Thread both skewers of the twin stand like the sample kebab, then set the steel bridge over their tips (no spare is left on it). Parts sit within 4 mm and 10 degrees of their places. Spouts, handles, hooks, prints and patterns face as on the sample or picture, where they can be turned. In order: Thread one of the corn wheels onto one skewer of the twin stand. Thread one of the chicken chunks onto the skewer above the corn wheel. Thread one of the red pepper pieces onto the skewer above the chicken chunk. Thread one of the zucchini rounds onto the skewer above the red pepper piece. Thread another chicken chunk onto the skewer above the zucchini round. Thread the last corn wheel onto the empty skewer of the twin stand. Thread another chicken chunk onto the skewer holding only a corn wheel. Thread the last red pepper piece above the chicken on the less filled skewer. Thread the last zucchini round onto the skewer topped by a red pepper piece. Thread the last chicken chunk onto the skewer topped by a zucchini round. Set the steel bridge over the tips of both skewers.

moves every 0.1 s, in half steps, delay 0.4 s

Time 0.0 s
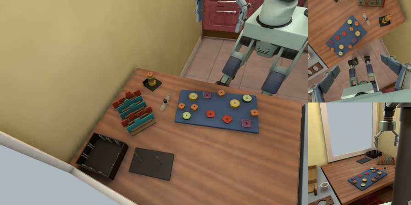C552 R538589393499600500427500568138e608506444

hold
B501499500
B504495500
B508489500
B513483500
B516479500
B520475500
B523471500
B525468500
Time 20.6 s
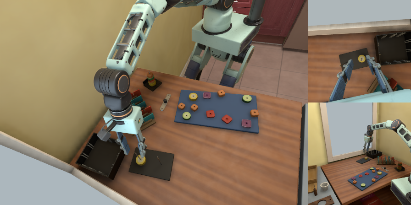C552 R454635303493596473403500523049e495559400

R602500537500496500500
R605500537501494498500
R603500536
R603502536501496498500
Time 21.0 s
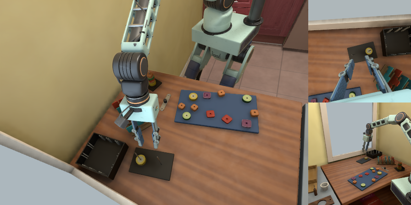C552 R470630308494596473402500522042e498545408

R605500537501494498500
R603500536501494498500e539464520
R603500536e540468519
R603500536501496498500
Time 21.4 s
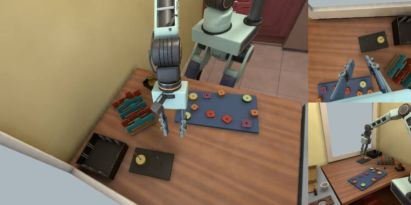C552 R493630316494596472402500519042e506531415

R602500534501494498500
R603500533501494498500
R602500534503496499500
R602500534502496501500
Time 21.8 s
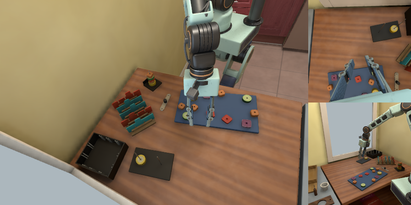C552 R516630324495596472401500515042e516522420

R602500534500494500500
R602500534
R599502535501496498500
R590510530501496498500
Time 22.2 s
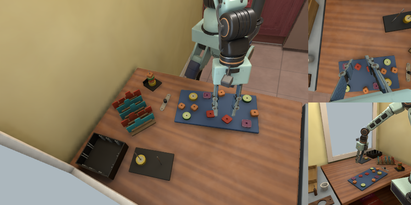C552 R538630331496596473401500512042e527516423

R575532524501496498500e516504479
R556556520501496498500
R537572512
R523578508
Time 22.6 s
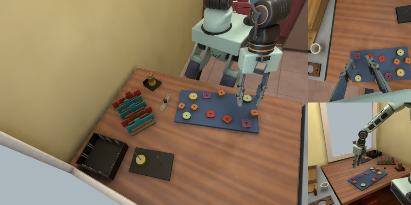C552 R560631339497596472400500509042e538512426

R509568504
R503552502500498500500
R501534503
R499520502
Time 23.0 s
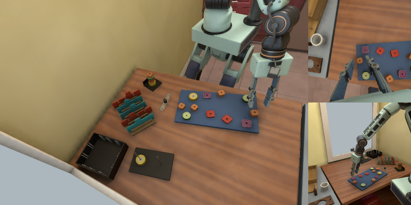C552 R571644342498596472400500507042e542515419

hold
hold
R500500500
hold
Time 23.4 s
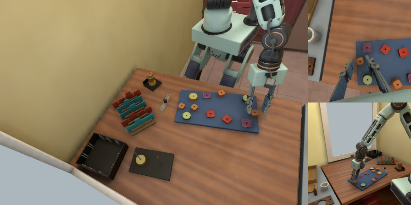C552 R572654343499596472400500506042e545519411

hold
R501508498
R499516497500498500500
R499522497
R498522499500498500500
R500516500
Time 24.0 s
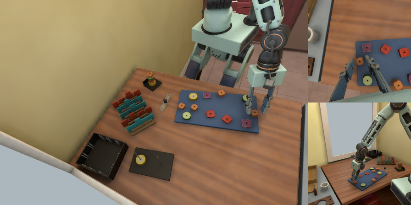C552 R572655343499596472400500506042e545519410

R500510500
hold
R500502500
hold
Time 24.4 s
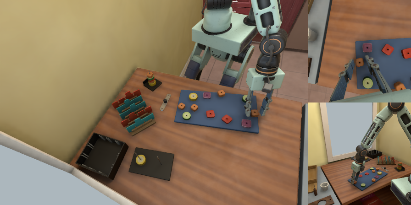C552 R572659342499596472400500504042e546521407

R499500502500500500483
hold
R500500500
hold
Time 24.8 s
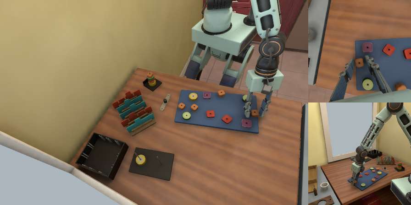C552 R572660342499596472400500504042e547522406

hold
hold
hold
hold
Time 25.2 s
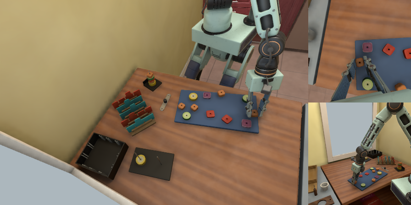C552 R572660343499596472400500504028e547522406

R500490500
R500478500
R498456499
R495438497
R479420491
R459416486500502500500
R436424478500504500500
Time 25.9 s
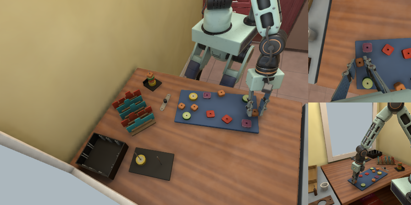C552 R572658343499596472400500504028e546521407

R420440472501504498500e457494534
R407456467501506498500e454502520
R401470465500506500500e459508509
R403482466499504502500e458512502
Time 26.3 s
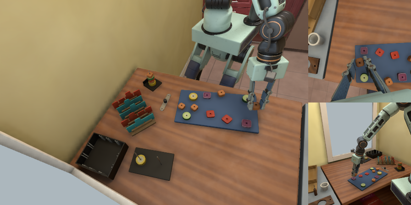C552 R567642341498596472400500505028e540515419

R397486467499506502500
R398492466500506500500
R398496466500506500500
R398500466499506502500
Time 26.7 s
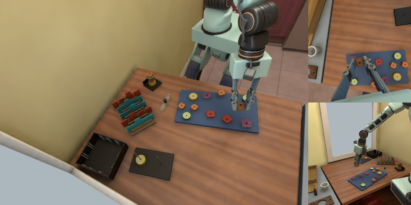C552 R548631334498596473400500509028e531515424

R394500465499506502500
R397500464
R398500466499504502500
R398500466499506502500
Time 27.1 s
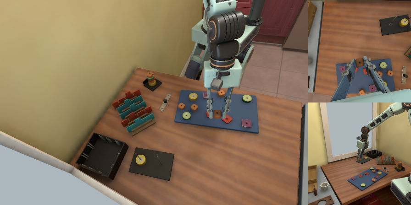C552 R526629327497596473401501512028e521519422

R398502466499506502500
R397502464499506502500e453548477
R400500464499506502500e456552476
R400500467499506502500e465556470
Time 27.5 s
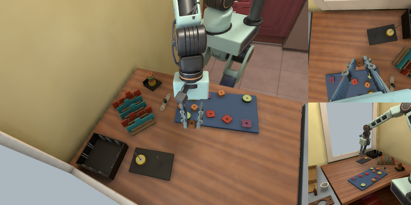C552 R503629319496596473401500516028e511526418

R403500466
R409500468497504501500
R420500470
R434500477
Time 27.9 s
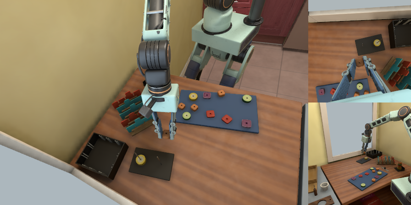C552 R480629312495596474402500520028e501537413

R450500482
R465498487
R479498491
R492498497
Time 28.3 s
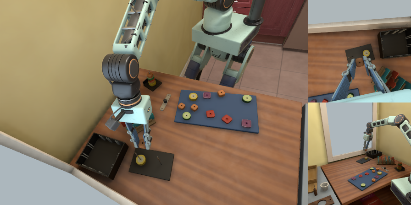C552 R460629305494596473403501523028e495551405

R497500501
hold
hold
hold
